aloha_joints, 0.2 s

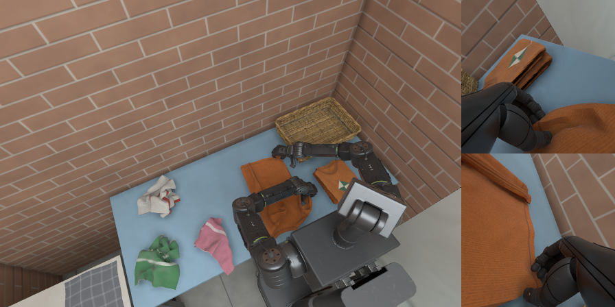R joints 65 34 -99 72 51 -23 16, 617 -151 14, 19 -11 -98, 73 68 6, 22, tips 11 19 104, 18 55 105, 3 53 105, -11 53 102, -24 54 92. L joints 58 3 -100 85 64 -42 -10, 340 -173 13, 0 3 -100, 10 99 3, 17, tips 12 -23 105, 17 -54 105, 4 -52 105, -11 -50 103, -24 -53 91. Torso joints 779. Base. Camera -13 329 1328, 50 -16 -85, -41 -91 -7
[1.004, 0.049, -1.749, 1.475, 1.117, -0.734, -0.182, 0.22, 0.012, -0.023, 0.105, 0.017, -0.054, 0.105, 0.004, -0.052, 0.105, -0.011, -0.050, 0.103, -0.024, -0.053, 0.091, 1.140, 0.594, -1.736, 1.249, 0.893, -0.393, 0.280, 0.27, 0.011, 0.019, 0.104, 0.018, 0.055, 0.105, 0.003, 0.053, 0.105, -0.011, 0.053, 0.102, -0.024, 0.054, 0.092, 0.779, 0.000, 0.000, 0.000]

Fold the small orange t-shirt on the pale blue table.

[1.001, 0.057, -1.750, 1.476, 1.119, -0.728, -0.189, 0.09, 0.012, -0.028, 0.105, 0.017, -0.049, 0.105, 0.004, -0.047, 0.105, -0.011, -0.044, 0.103, -0.024, -0.048, 0.091, 1.139, 0.579, -1.740, 1.225, 0.905, -0.381, 0.269, 0.15, 0.013, 0.025, 0.104, 0.018, 0.051, 0.105, 0.003, 0.048, 0.105, -0.011, 0.048, 0.102, -0.024, 0.049, 0.092, 0.779, 0.000, 0.000, 0.000]
